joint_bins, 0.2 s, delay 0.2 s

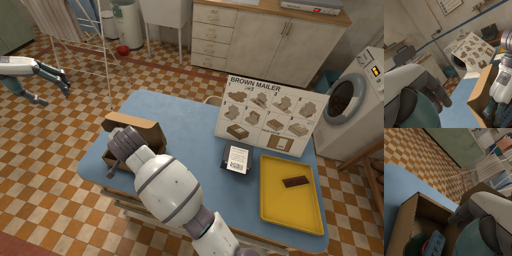R joints 76 10 -61 91 35 -66 -7, 754 207 89, 33 -9 -94, 39 92 4, 119, tips 21 -15 151, 30 126 155, 6 128 154. L joints 66 65 -23 95 102 -66 -31, 739 421 320, 18 -24 -95, -67 68 -30, 56, tips 21 -20 153, 30 -96 155, 6 -97 155. Torso joints 469. Base. Camera 441 -116 730, 60 14 -79, 28 -96 5

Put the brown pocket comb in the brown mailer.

121 134 133 147 122 113 146 255 128 128 129 128 128 128 128 128 128 128 128 128 128 128 128 128 121 128 128 128 128 128 128 128 128 128 128 128 128 128
